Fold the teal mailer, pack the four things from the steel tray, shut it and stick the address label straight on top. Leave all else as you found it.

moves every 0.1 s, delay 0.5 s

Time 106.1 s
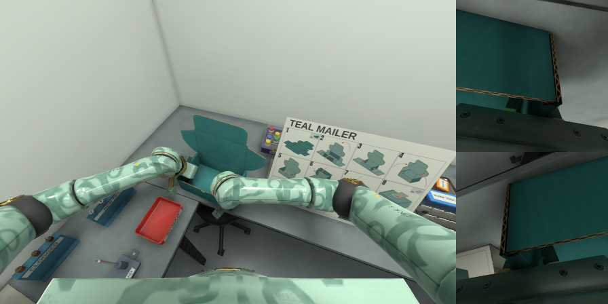C550 R509637324521586547409500542026e570590293 L461637345520586546409498542026e390584279 E500550

R500488498
hold
L500499500
R502500500500499499500 L500500499500501501506
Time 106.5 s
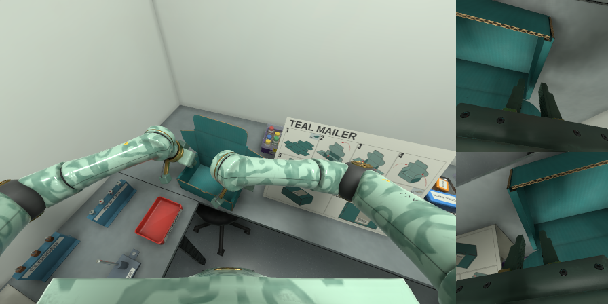C550 R508619323517592537409500542026e571576302 L461620344517592536409500542026e390575286 E500550

R512499498498494499500e513495499 L497500495499507502500
R523498496496488498500e527492497 L493500489498513503511
R528497495496485498500e533495492 L491500486497516504500
R529498495496484497500e532500488 L491500486497516504506
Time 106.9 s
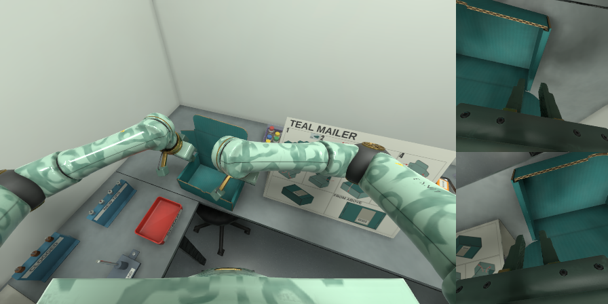C550 R508616323515593534409500542026e572571304 L461618344516593534409500542026e390573288 E500550

R529498495495484497500e532503485 L492500486498517503500
R528498495495485497500 L491501486498517503506
R528498495496485498500 L491501486498517503500
R529498495496484498500 L491500486498516503506
